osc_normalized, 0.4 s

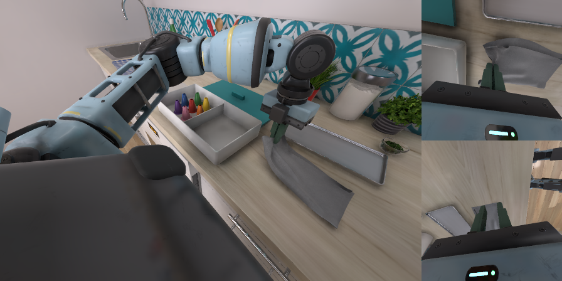R 456 -132 1038, 0 15 -99, -100 0 0, 24. L 515 159 962, -1 -5 -100, -5 -100 5, 3. Base. Head 49 46. Camera 188 61 1246, 45 53 -72, 76 -65 0

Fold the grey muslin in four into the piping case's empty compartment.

[0.000, 0.000, 0.000, 0.000, 0.000, 0.000, 0.56, 0.006, 0.063, 0.637, -0.149, 0.001, -0.001, 1.00, 0.000, 0.000, 0.000, 0.000, 0.000]
